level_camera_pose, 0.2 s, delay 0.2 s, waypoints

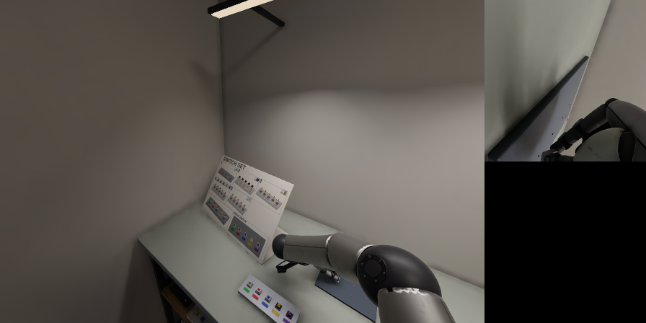R 293 530 384, 66 55 -51, 61 0 79, 0, tips 13 32 104, 14 45 105, 6 36 58, -8 35 52. Base. Camera 562, 0 36 93, 100 0 0
R573633346566555449561500579000t500500500i500500500m500500500r500500500 B500500500

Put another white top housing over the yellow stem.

R574632346563565457558498582001t500502499i500497499
